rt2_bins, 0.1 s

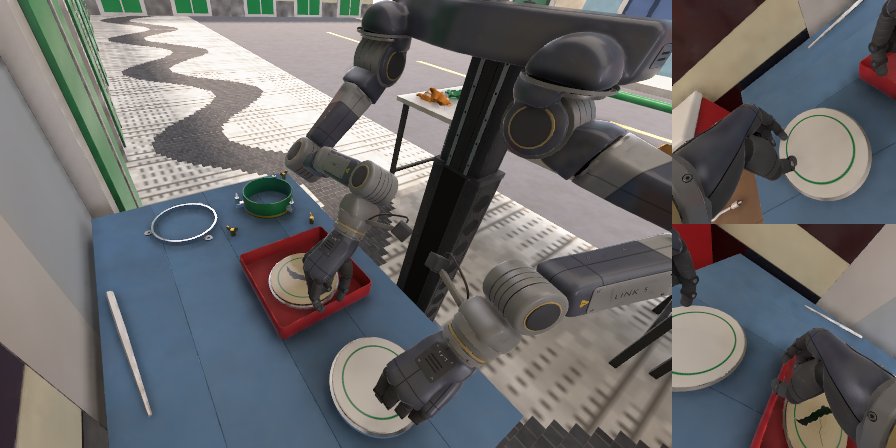R 420 139 91, -1 17 -99, 100 5 0, 15, tips 15 26 124, 15 70 125, 6 43 72, -10 40 64, -21 39 58. L 419 326 91, 0 -10 -99, -100 5 0, 16, tips 15 -25 124, 15 -68 125, 6 -43 74, -10 -40 66, -22 -39 60. Base. Camera 633 425 577, -45 -62 -64, -84 54 7

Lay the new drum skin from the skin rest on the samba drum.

0 129 140 127 128 128 128 215 128 128 128 128 128 128 128 128 128 128 128 128 128 128 128 129 140 128 130 127 128 214 128 128 128 128 128 128 128 128 128 128 128 128 128 128 128 128 128 128
